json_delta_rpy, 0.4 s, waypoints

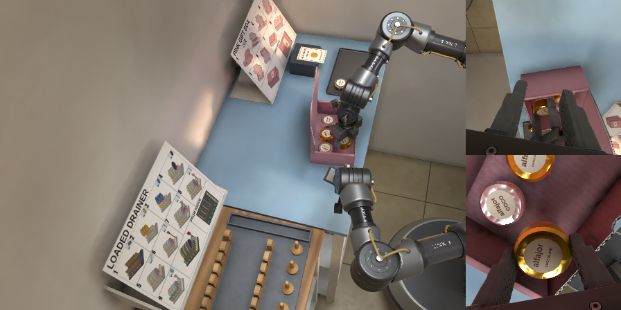R 538 -103 923, 4 -4 -100, -58 -82 1, 55. L 514 123 1018, 14 -48 -86, 96 -15 25, 36. Base. Camera 440 916 2382, 27 -49 -83, -94 -30 -13

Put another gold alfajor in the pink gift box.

{"right": {"position": {"x": 2.9, "y": -0.3, "z": -58.2}, "rotation": {"roll": 0.3, "pitch": -0.3, "yaw": 0.0}, "grip": 0.62}, "left": {"position": {"x": 0.9, "y": -0.1, "z": -0.3}, "rotation": {"roll": 0.1, "pitch": 0.1, "yaw": 0.0}}}
